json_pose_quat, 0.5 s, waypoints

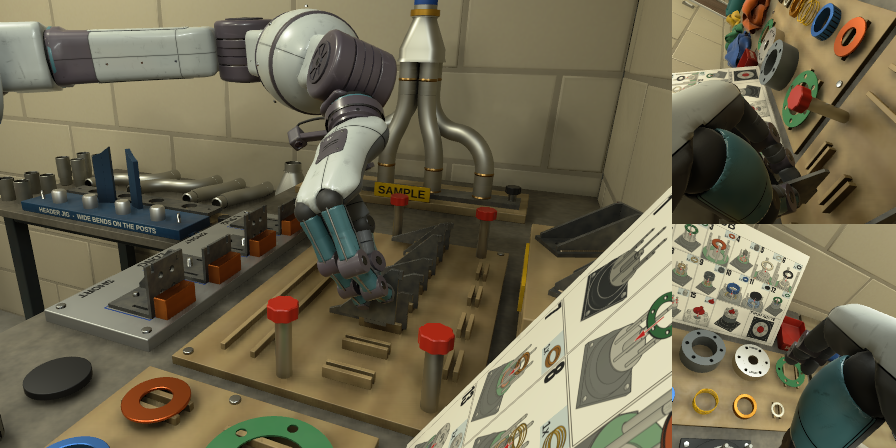R 774 -60 322, 0 0 -100, 100 -1 0, 119, tips 21 -14 152, 30 130 154, 6 130 155. L 884 371 77, 47 9 -88, -33 94 -8, 0, tips 22 -48 152, 31 -66 154, 6 -67 154. Base. Camera 1164 31 295, -66 68 -33, 71 70 2
{"right": {"position": [0.774, -0.060, 0.322], "rotation": [0.001, -0.711, -0.703, 0.000], "gripper": 0.119, "thumb": [0.021, -0.014, 0.152], "index": [0.030, 0.130, 0.154], "middle": [0.006, 0.130, 0.155]}, "left": {"position": [0.884, 0.371, 0.077], "rotation": [0.246, -0.173, 0.954, 0.002], "gripper": 0.000, "thumb": [0.022, -0.048, 0.152], "index": [0.031, -0.066, 0.154], "middle": [0.006, -0.067, 0.154]}, "base": [0.000, 0.000, 0.000]}

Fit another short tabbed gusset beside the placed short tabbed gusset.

{"left": {"position": [0.723, 0.278, 0.122], "thumb": [0.024, -0.069, 0.144], "index": [0.029, -0.053, 0.148], "middle": [0.006, -0.059, 0.150]}}
